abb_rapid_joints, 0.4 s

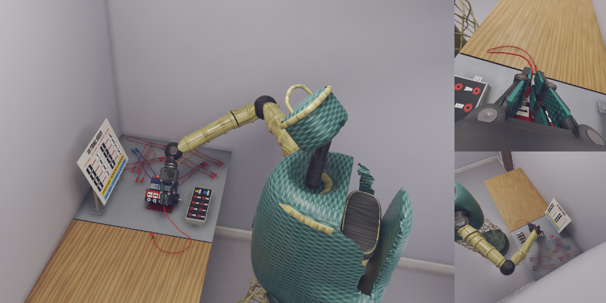R joints 75 59 80 101 126 52 -82, 662 -201 136, -14 70 -70, 98 20 1, 10. Torso joints 810. Base. Camera 56 934 1534, 21 -73 -65, -94 -34 8
MoveAbsJ [75.1,59.5,80.0,101.4,126.1,52.0,-82.2], vmax, fine, tool0;
g_MoveTo 9.8;
Set_torso [810.4];
Set_base [0.0,0.0,0.0];

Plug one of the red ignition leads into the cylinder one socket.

MoveAbsJ [74.5,59.6,79.9,100.3,126.4,52.2,-83.5], vmax, fine, tool0;
g_MoveTo 0.0;
